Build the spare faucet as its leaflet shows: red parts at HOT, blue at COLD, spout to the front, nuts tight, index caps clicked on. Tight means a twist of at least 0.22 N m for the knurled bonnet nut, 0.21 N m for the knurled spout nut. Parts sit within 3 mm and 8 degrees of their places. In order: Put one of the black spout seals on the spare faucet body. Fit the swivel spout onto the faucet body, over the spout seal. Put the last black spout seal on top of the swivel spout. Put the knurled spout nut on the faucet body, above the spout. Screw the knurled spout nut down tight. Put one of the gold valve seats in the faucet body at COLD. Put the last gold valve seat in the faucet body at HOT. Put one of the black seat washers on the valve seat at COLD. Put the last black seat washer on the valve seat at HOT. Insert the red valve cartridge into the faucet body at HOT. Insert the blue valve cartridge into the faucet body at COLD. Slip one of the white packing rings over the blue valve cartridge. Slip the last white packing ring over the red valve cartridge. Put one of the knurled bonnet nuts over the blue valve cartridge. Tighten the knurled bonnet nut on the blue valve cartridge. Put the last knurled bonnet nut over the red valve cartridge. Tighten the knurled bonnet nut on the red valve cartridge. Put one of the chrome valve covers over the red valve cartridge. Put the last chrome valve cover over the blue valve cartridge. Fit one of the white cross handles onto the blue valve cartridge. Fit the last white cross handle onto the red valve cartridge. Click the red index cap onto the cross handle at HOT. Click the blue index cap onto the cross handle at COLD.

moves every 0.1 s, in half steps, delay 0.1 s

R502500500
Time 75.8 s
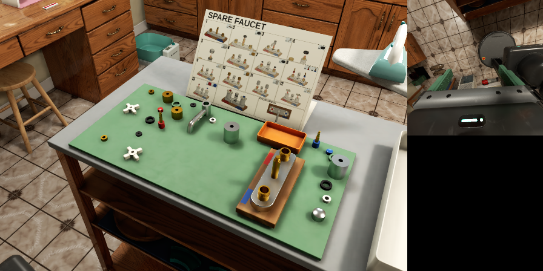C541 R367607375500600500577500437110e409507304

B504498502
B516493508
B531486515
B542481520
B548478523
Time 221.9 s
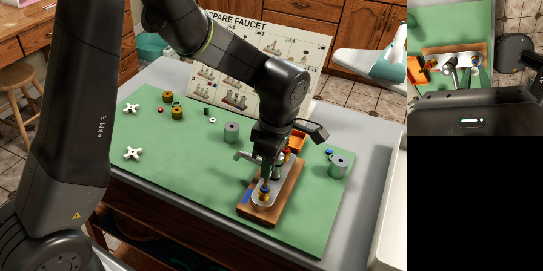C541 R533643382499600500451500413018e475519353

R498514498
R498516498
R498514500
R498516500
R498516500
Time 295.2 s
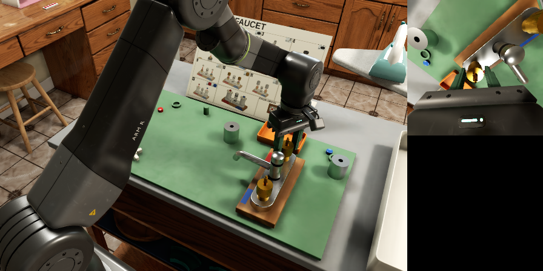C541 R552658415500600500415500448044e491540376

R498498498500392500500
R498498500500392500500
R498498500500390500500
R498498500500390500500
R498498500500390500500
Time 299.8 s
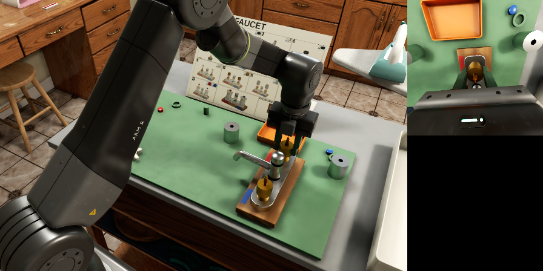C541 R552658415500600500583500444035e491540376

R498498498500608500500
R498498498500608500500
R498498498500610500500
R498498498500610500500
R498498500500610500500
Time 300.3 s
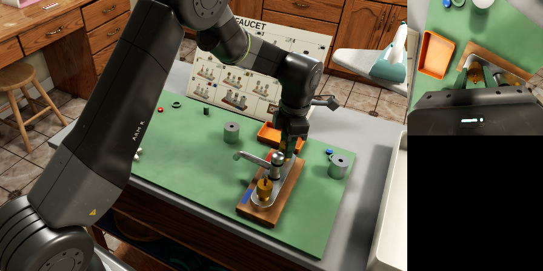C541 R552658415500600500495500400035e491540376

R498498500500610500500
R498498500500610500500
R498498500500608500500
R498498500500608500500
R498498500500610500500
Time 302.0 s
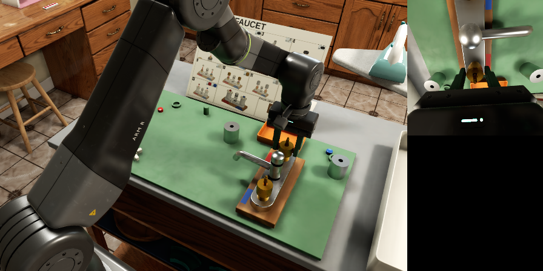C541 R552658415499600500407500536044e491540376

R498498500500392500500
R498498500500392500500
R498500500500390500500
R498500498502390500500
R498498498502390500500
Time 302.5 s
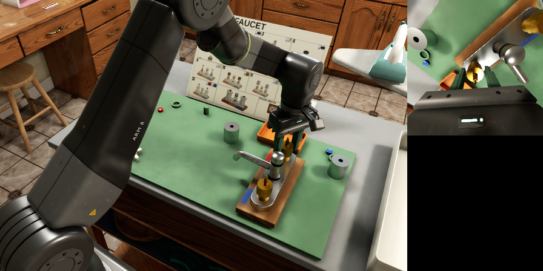C541 R552658415500600500415499448044e491540377

R498498498500392500500
R498498500500392500500
R498498500500390500500
R498498500500390500500
R498498500500390500500
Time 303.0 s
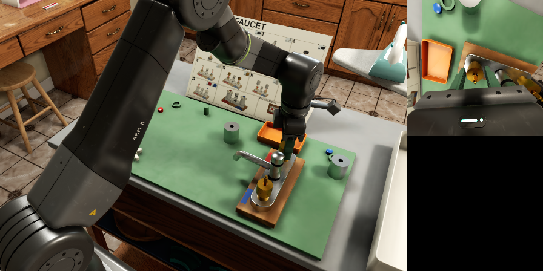C541 R552658415500600500510500400044e491540376

R498498500500392500500
R498498498500392500500
R498498498500390500500
R500498500500390500500
R500498500500392500500
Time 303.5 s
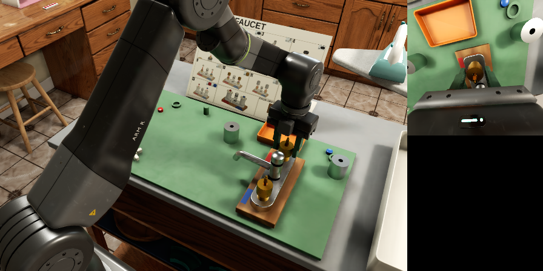C541 R552658415500600500585500448044e491540376

R498500500502392500500
R496500497502390500500
R498498498500390500500
R498498500500390498500
R498498500500390498500
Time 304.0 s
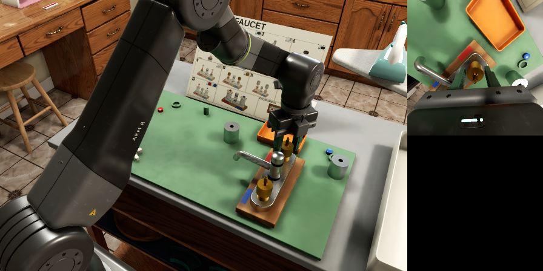C541 R552658415500600500589500545044e491540376

R498498498500392500500
R498498498500392500500
R498498500500390500500
R498498500500390500500
R498498500500392500500
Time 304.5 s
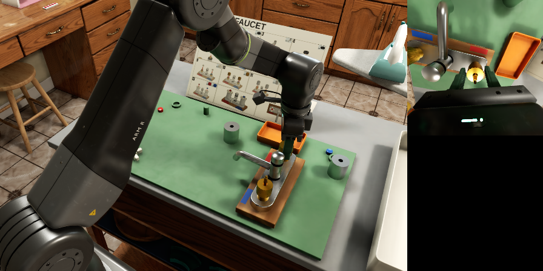C541 R552658415500600500507500600044e491540376

R498498498500398500500
R498498500500436500500
R498500500502478500500
hold
R498498498500500500460
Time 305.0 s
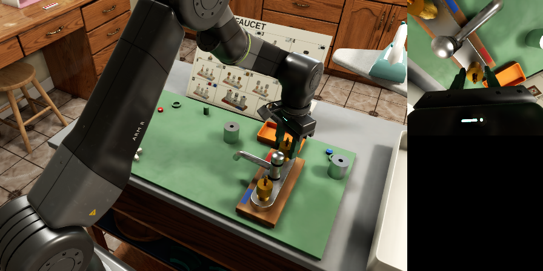C541 R552658415500600500451500587044e491540376

R498498498500500500460
R498498500500500500460
hold
R498498500500500498464
hold
R498498500500508500500
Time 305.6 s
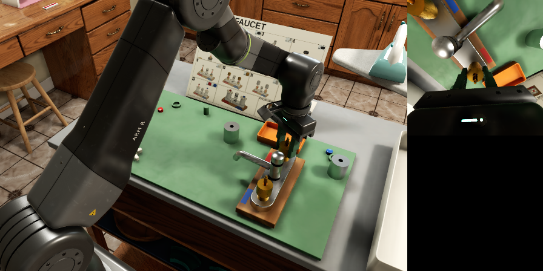C541 R552658415500600500450500587035e491540376

R498498500500546500500
R498498500500586500500
R498498498500604500500
R498498498500608500500
R498498498500610500500
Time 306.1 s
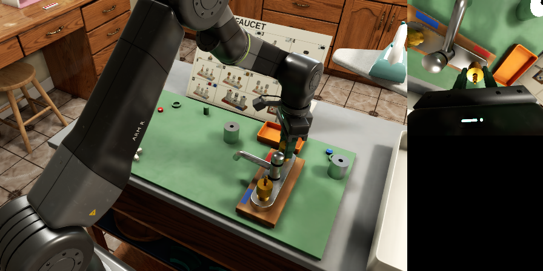C541 R552658415500600500501500600035e491540376

R498498498500610500500
R498498498500608500500
R498498498500608500500
R498498498500610500500
R498498498500610500500
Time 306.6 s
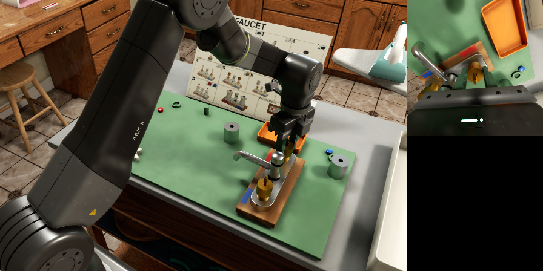C541 R552658415500600500586500551035e491540376

R498498498500608500500
R498498498500608500500
R498498498500610500500
R498498498500610500500
R498498498500608500500
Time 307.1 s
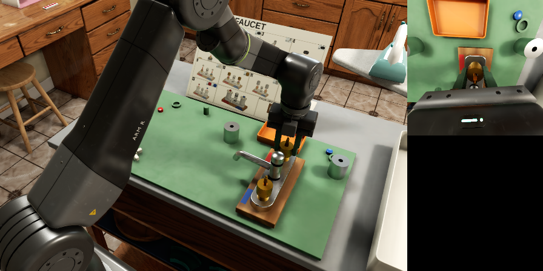C541 R552658415500600500589500454035e491540376

R498498498500608500500
R498498498500610500500
R498498498500610500500
R498498498500608500500
R498498500500608500500
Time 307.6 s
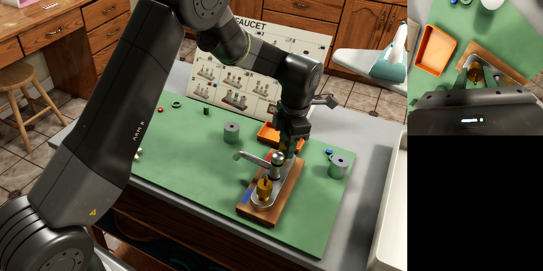C541 R552658415500600500507500400035e491540377

R498498500500610500500
R498498500500610500500
R498498500500608500500
R498498500500608500500
R498498500500612500500
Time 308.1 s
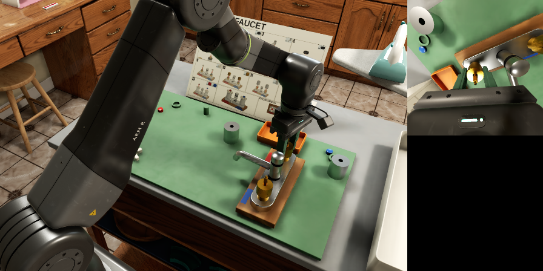C541 R552658415500600500419500441035e491540376

R498498498500606500500
R498498498500572500500
R498498500500536500500
R498498500500516500500
R498498502500508500500
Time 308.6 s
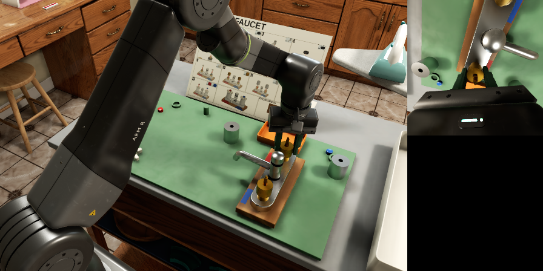C541 R552658414500600500401500511036e491540376

R498498500500504500500
hold
hold
R498498500500502500510
R498498500500502500509
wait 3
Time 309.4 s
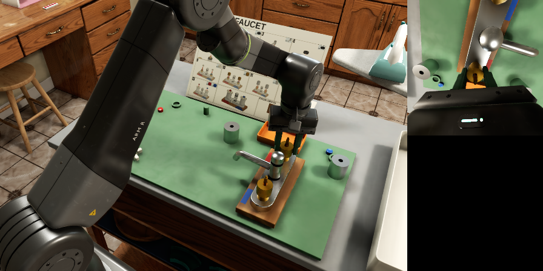C541 R552658415500600500401500514043e491540376

hold
hold
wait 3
R498472500
R500444498
R510420497
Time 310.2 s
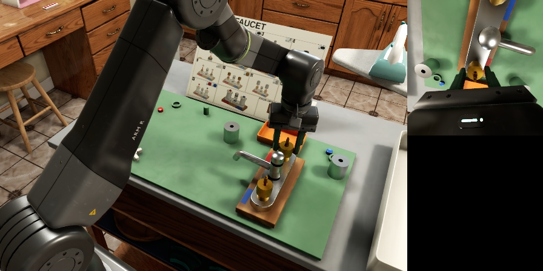C541 R552654415500600500401500515044e491540376

R527420496500498500514
R560450492500490500500
R589492487500480500500
R601524486500470500500
R597538486500466500500
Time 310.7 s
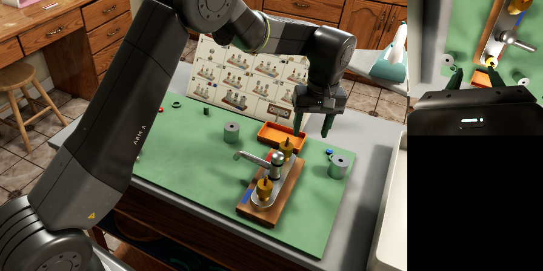C541 R567643413500600500400500504058e494539372

R589550487500464500500
R578556489500466498500
R554554492500474498500
R527546494500486498500
R508528497500494498500
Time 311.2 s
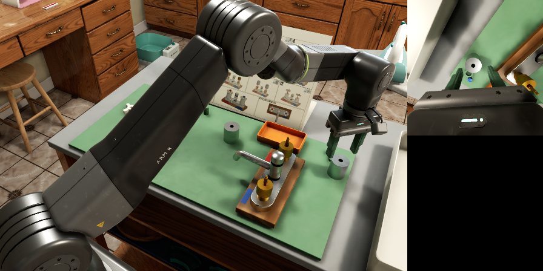C541 R587657410499600500403499476058e510557375

R502512500
R498502500
hold
hold
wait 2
R498520500
